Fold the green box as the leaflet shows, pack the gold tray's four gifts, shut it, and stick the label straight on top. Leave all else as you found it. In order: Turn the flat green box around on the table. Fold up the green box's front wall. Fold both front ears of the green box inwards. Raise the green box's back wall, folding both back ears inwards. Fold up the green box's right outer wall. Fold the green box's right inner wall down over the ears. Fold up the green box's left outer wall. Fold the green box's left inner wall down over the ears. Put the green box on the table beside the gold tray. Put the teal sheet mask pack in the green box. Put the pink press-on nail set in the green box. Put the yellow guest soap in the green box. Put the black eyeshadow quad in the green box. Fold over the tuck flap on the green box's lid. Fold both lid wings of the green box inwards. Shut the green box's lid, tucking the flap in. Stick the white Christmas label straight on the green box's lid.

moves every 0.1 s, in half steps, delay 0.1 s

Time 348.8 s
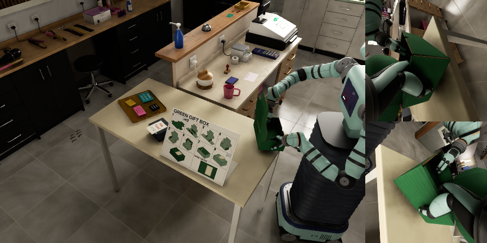C541 R623798591467594504492502400004t513531604i517547605m504548605e692752660 L623800539446584499500498400005t512468603i518451604m504450605e689776460

R536462500500514500500e522494519 L508462501500514500500t502488496i499507498m500505498
R528472499500512500500t503520492 L508472501500512500500
R516484500 Lt501488496i500508497
L502494500500502500500i500508497
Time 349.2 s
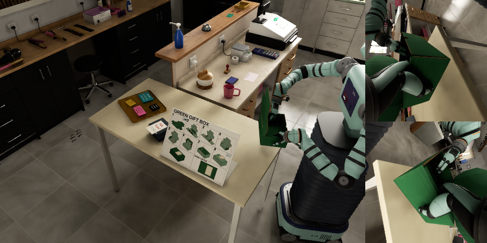C541 R629791592467594508483502401004t513531604i517547605m504548605e696749664 L625793539445584504490498401005t512468603i517451605m504450605e684772457

hold
hold
hold
hold
